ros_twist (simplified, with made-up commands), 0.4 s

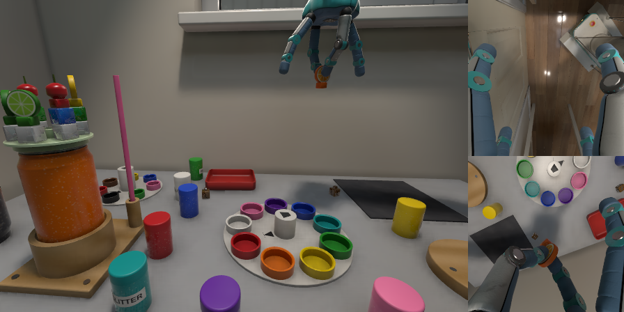R 336 -442 276, 0 0 -100, 90 -44 0, 0, tips 0 -5 122, 75 0 121, 0 8 122, -77 0 122. L 388 266 340, 0 0 -100, 0 -100 0, 126, tips 0 73 123, 73 0 123, 0 -73 123, -73 0 123. Base. Head -42 16. Camera 146 -63 235, 71 -64 -28, -67 -74 0

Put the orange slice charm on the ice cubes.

right_twist: {linear: {x: 0.100, y: 0.191, z: 0.073}, angular: {x: -0.01, y: 0.00, z: -0.09}}
right_gripper: {position: 0.000}
right_thumb: {thumb_x: 0.000, thumb_y: 0.000, thumb_z: 0.000}
right_index: {index_x: 0.000, index_y: 0.000, index_z: 0.000}
right_middle: {middle_x: 0.000, middle_y: 0.000, middle_z: 0.000}
right_ring: {ring_x: 0.000, ring_y: 0.000, ring_z: 0.000}
left_twist: {linear: {x: 0.000, y: 0.000, z: 0.000}, angular: {x: 0.00, y: 0.00, z: 0.00}}
left_gripper: {position: 0.126}
left_thumb: {thumb_x: 0.000, thumb_y: 0.000, thumb_z: 0.000}
left_index: {index_x: 0.000, index_y: 0.000, index_z: 0.000}
left_middle: {middle_x: 0.000, middle_y: 0.000, middle_z: 0.000}
left_ring: {ring_x: 0.000, ring_y: 0.000, ring_z: 0.000}
cmd_vel: {linear: {x: 0.000, y: 0.000}, angular: {z: 0.000}}
head: {pan: 0.00, tilt: 0.00}
